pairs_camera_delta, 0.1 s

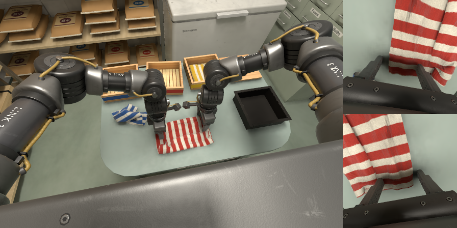R 144 33 749, 0 49 87, -18 -86 49, 79. L -53 67 730, 0 50 87, 18 85 -49, 80. Camera 681, 0 -49 -87

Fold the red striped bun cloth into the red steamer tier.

R: position x=+0 y=+0 z=-1 rotation rx=+0.0 ry=+0.3 rz=+0.4 grip=+1 | L: position x=+0 y=+0 z=-1 rotation rx=+0.5 ry=-0.7 rz=-0.2 grip=+1
